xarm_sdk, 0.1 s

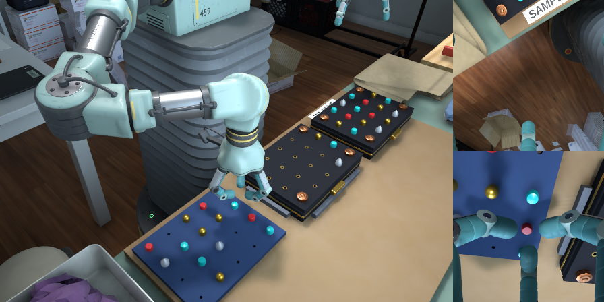R 446 -273 92, 1 0 -100, 35 94 0, 25, tips 0 -20 133, 17 10 133, -17 11 132. L 343 295 305, 0 0 -100, 0 -100 0, 142, tips 0 82 147, 71 -41 147, -71 -41 147. Base. Camera 796 -679 661, -53 55 -64, 72 70 1
right.set_servo_cartesian([445.5, -272.8, 91.8, 179.8, 0.3, 159.3])
right.set_gripper_position(147)
right.move_thumb(0.0, -20.4, 132.6)
right.move_index(17.3, 10.1, 132.9)
right.move_middle(-17.4, 10.7, 132.2)
left.set_servo_cartesian([342.6, 295.1, 304.6, 179.9, 0.1, 0.0])
left.set_gripper_position(850)
left.move_thumb(0.0, 82.0, 146.6)
left.move_index(71.1, -41.1, 146.5)
left.move_middle(-71.1, -41.0, 146.5)
base.move(0.0, 0.0, 0.0)

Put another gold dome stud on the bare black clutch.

right.set_servo_cartesian([433.1, -309.4, 78.6, 179.8, 0.3, 157.3])
right.set_gripper_position(148)
right.move_thumb(0.0, -20.8, 132.5)
right.move_index(17.5, 10.1, 132.8)
right.move_middle(-17.6, 10.7, 132.1)
left.set_servo_cartesian([342.6, 295.2, 304.4, 179.9, 0.2, 0.0])
base.move(0.0, 0.1, 0.0)
